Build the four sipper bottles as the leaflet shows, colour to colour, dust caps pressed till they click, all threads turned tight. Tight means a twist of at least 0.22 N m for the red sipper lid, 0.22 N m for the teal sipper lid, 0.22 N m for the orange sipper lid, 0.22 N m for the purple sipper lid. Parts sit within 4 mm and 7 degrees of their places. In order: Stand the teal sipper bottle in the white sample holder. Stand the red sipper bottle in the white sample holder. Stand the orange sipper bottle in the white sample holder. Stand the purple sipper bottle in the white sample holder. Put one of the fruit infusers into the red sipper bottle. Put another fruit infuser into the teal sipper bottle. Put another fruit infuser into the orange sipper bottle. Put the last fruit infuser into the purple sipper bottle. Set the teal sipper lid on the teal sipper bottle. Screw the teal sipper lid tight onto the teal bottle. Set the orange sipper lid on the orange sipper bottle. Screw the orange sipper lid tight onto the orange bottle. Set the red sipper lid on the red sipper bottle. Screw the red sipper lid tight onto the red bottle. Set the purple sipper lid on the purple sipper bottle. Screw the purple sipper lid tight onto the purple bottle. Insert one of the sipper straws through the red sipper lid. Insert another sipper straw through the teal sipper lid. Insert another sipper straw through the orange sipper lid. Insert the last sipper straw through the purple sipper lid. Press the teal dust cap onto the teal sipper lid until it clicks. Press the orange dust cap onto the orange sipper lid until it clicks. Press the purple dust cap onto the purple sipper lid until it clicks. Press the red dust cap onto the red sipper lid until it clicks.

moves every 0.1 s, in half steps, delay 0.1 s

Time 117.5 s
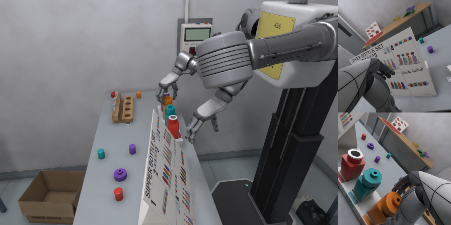C531 R501637517500600502422501437061t512512634i526589636m507590636r489544570e581600594 L534623420500600500589500546104t509510633i525388635m506387635r489387631e530535360

R502494500496396499500
R500494500496396499500e412392533
R498492500496398499500
R500492498498398498500e411458478
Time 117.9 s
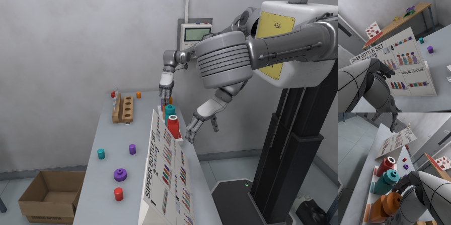C531 R501637517499600501489501401061t512513634i526589636m507590636r489544571e563577602 L533623420500600500589500546104t509510633i525388635m506387635r489387631e530534360

R502492498500396498500e412486458
R501494496497406496500t501504500i500497500m500496500
R501494496499428496500t501505500i500495500m500495500
R502494498500454498500m500495500
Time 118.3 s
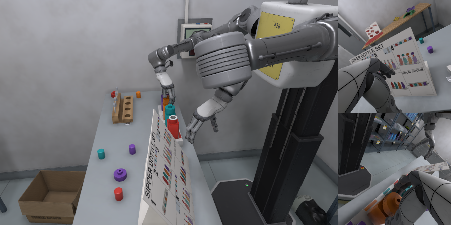C531 R501637517499600500554500416055t513515634i526587636m507587636r489544571e548575594 L533623420500600500589500546104t509510633i525388635m506387635r489387631e530535360

Rt501504500i500495500m500495500
Rt501504500i500494500m500494500
R504498499502500500500i500494500m500494500
Rt500499500i500494500m500499500
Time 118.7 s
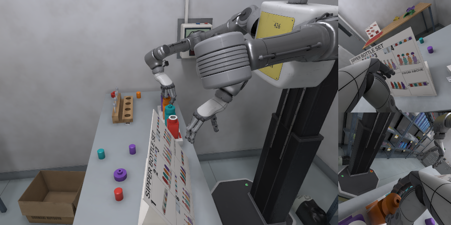C531 R501637517500600500561500420047t513518634i526581636m507581636r489544571e546575593 L534623420500600500589500546104t509510633i525388635m506387635r489387631e530535360

R502498498t500503499i500498499m500498499
Rt501510499i499497499m500496498r500500498
R502498498500510500500t501517498i499495499m499493498r500500497
R502498500500532500500t501517498i499493499r500500497
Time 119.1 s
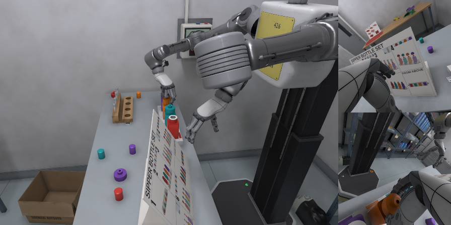C531 R500637517500600500558500419045t513519634i526580635m507581635r489544569e546575593 L533623420500600500589500546104t509510633i525388635m506387635r489387631e530535360

R504498499500558500500t501516497i499491498m500491498r500500497
R504498499500584502500t501516497m500491498r500500497
R502500500500600502500t501516498r500500497
R502500500498604502500t501516497i499492499r500501497
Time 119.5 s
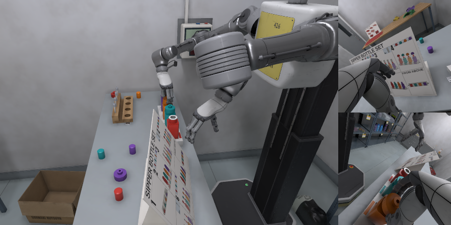C531 R500637517501600501503501400044t513519634i526579635m507581635r489544566e559575601 L534623420500600500589500546104t509510633i525388635m506387635r489387631e530535360

R504500499498604502500t501516497r500501497e584548515
R504500497498602502500t501516497r500501497
R504500497500602502500t501516497r500501497e581610460
R502500498503604504500t501516497
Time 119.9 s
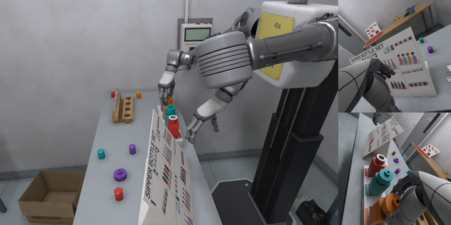C531 R501637517501600499433501426044t513520634i526579635m507581635r489545562e576590600 L533623420500600500589500546104t509510633i525388635m506387635r489387631e530534360

R502500498503606504500t501516497r500501498
R504500497502606502500t501516497r500501499
R502500500502606502500t501516497
R502500498504606501500t500516497
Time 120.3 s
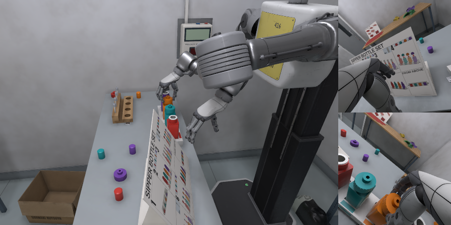C531 R500637517500600498400500496044t513520634i526579635m507581635r489546560e585615578 L534623420500600500589500546104t509510633i525388635m506387635r489387631e530534360

R504500497504594499500t500508499i499496499m500496499
R503500495504572499500t500500501i499500500m500499500
R504498497504544499500t500499500i500501500m500501500
hold
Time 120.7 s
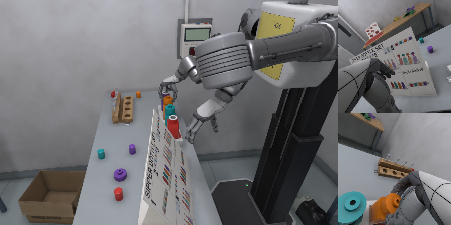C531 R501637517500600499413500548047t513517635i525580635m507581635r489546560e583625557 L533623419500600500589500546104t509510633i525388635m506387635r489387631e530535360

R502498502502492500500t500500499i500501500m500501500
R502500502502470500500i500502500m500501500e501484542
R502500502500444500500t499496500i500506500m500505500r500499501
R502500502500416500500t499493500i500510500m500507500r500498505
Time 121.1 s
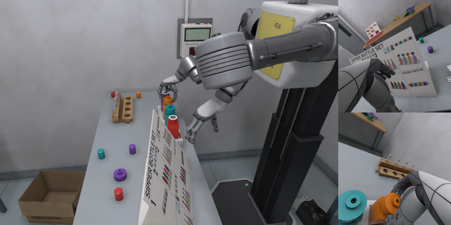C531 R501637517500600500404500529051t513517634i526583635m507584636r489546560e584622565 L534623420500600500589500546104t509510633i525388635m506387635r489387631e530535360

R502498500500400500500t499495500i500507500r500497507
R502496500498396500500t500498500i500503500r500498508e493406627
R502496500496396501500r500499506
R502496500496396499500i500499500r500500504
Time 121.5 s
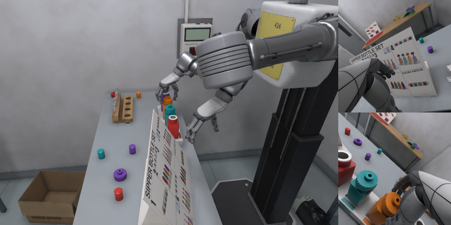C531 R501637517500600502411501454062t512512634i526590636m507589635r489543569e582603591 L534623420500600500589500546104t509510633i525388635m506387635r489387631e530535360

R502496500496396499500
R500494500496396499500e422374557
R500494500496396499500
R500494500496398499500e413426498
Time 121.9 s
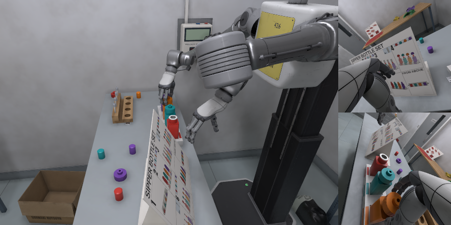C531 R501638517500600502470501405061t512512634i526589636m507589635r489543571e566577604 L533623420500600500589500546104t509510633i525388635m506387635r489387631e530535360

R500494500498398498500
R502494498498396498500
R501492496498406498500t501504500i500497500m500496500
R503494495500428498500t501505500i500495500m500495500
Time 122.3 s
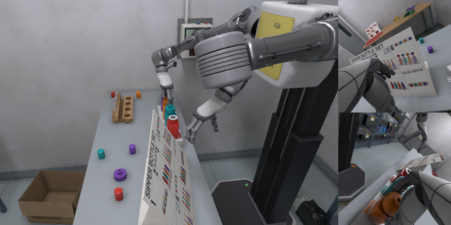C531 R500637517499600500543500410060t512513634i526589636m507589635r489543571e550572597 L533623420500600500589500546104t509510633i525388635m506387635r489387631e530535360

R504496497502454498500t501505500i500495500m500495500
R504496497500478498500t501504500i500495500m500495500
R502496498500494498500t501504500i500495500m500495500
Ri500495500m500495500
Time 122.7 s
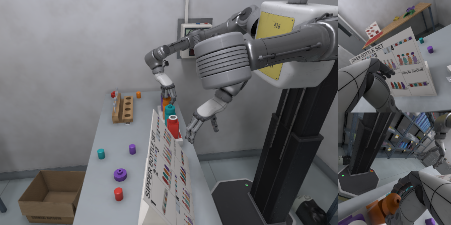C531 R501637517500600499561500421048t513518634i526582636m507583636r489543571e545572593 L534623420500600500589500546104t509510633i525388635m506387635r489387631e530535360

Rt500499500i500495500m500499500
R502498498500512500500t500502500i500499500m500498499
R502498498500534500500t501509499i499497499m500496498r500500499
R502500500500560502500t501516498i499495499m500493498r500500497
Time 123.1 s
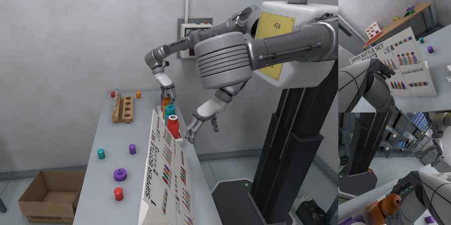C531 R500637517501600500551499414047t513518634i526580636m507581635r489543571e547572595 L533623420500600500589500546104t509510633i525388635m506387635r489387631e530535360

R504500501502584502500t501517497i499494498m500493498
R504498501500598500500t501516497i499492499m499491498r500500497
R502500500498604502500t501516498r500500497e579520534
R502500498498604502500t501515497r500500497
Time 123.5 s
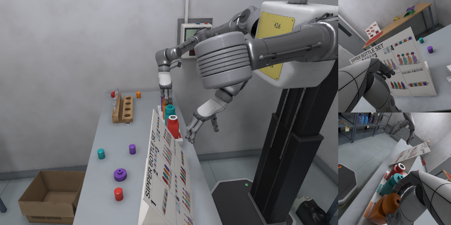C531 R500637517501600501484501401044t514520634i525580635m507581635r489543567e562573604 L534623420500600500589500546104t509510633i525388635m506387635r489387631e530535360

R504500497500604502500t501515498r500500497e584584492
R504500497501604504500t501516497r500501497
R504500497501604504500t501516497r500501497
R504500497502604502500t501516497r500501497
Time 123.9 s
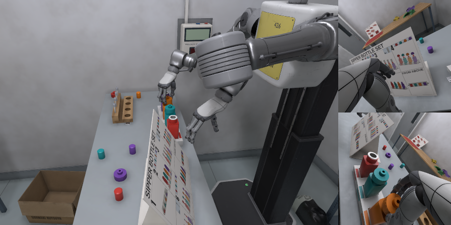C531 R501637517501600499419500441044t513520634i525579635m506581635r489544563e579594598 L534623420500600500589500546104t509510633i525388635m506387635r489387631e530534360

R502500498502606502500t501516497r500501498
R502500498502606502500t500516497
R504500497504606501500t500516497r500502499
R504498497504592499500t500508499i500496499m500496499r500501500
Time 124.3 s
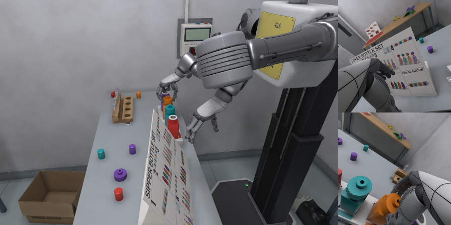C531 R500637517500600498401500516044t514520634i525579635m506581635r489545561e583617573 L534623420500600500589500546104t509510633i525388635m506387635r489387631e530534360

R504498497504572499500t500499500i500499500m500499500r500499500
R502500498504546499500i500501500m500501500
R504498499
R504498499502490500500t500501500i500502500m500501500
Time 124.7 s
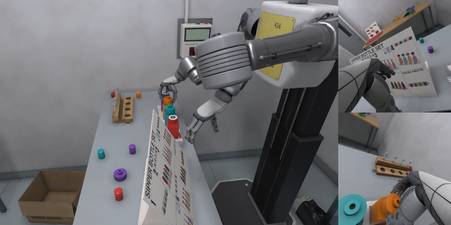C531 R501637517500600499414500550048t513518634i526580635m507582635r489545561e581624559 L533623419500600500589500546104t509510633i525388635m506387635r489387631e530534360

R502498502502468500500t500499500m500501500
R502500502502444500500t499495500i500505500m500505500r500500501e506468574
R502500502500418500500t499493500i500508500m500507500r500499505
R502498502498400500500t499495500r500499506
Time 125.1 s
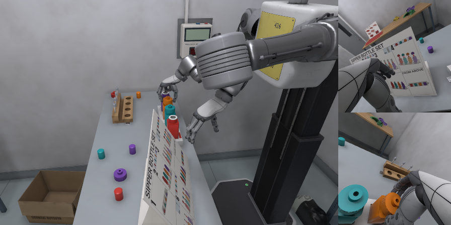C531 R501638517500600501401500511056t513514634i526586636m506587635r489544562e583617574 L534623420500600500589500546104t509510633i525388635m506387635r489387631e530535360

R502496500498396500500t500499500i500504500r500499506
R502496500498396500500r500500505e476386613
R502496500496396501500r500500504
R502496500496396499500
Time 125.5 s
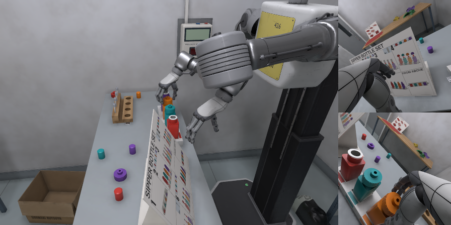C531 R501638517500600502422501437061t512513634i526589636m506590635r489543570e578594598 L534623420500600500589500546104t509510633i525388635m506387635r489387631e530534360

R502496500496396499500
R500494502496398499500r500500501e414392522
R500494502498398498500
R502494498498396498500
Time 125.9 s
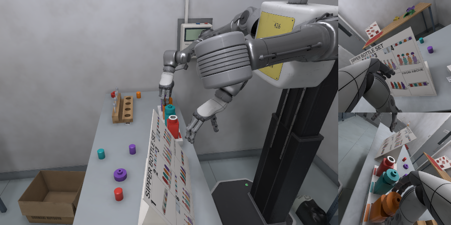C531 R501638517499600502489501401061t512513634i526589636m506590635r489543571e560571604 L533623420500600500589500546104t509510633i525388635m506387635r489387631e530535360

R501492496497396496500
R501492496497406496500t501503500i500497500m500497500
R501494496500428498500t501505500i500495500m500495500
R502496498500454498500
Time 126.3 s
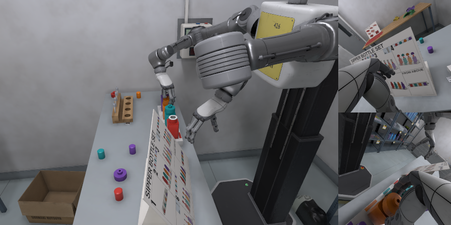C531 R500637517499600500553500415056t513515634i526587636m506587635r489543571e546569596 L533623420500600500589500546104t509510633i525388635m506387635r489387631e530535360

R504498497502480498500t501504500i500495500m500495500
R504498497t501504500i500495500m500495500
Ri500495500m500495500
R502498500500500500500t500499500i500495500m500499500
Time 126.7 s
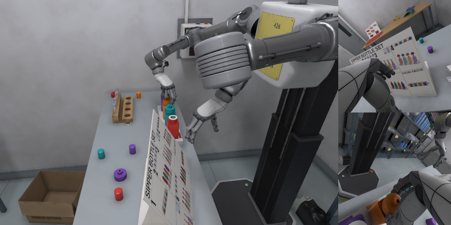C531 R501637517500600500561500420047t513518634i526581636m506582635r489543571e544569594 L534623420500600500589500546104t509510633i525388635m506387635r489387631e530535360

R502498498t500502500i500499500m500499500
Rt501509499i499497499m500497499r500500498
R502498498500508500500t501517497i499495498m500493498r500500497
R502498500500528500500t501517497i499493499r500500497
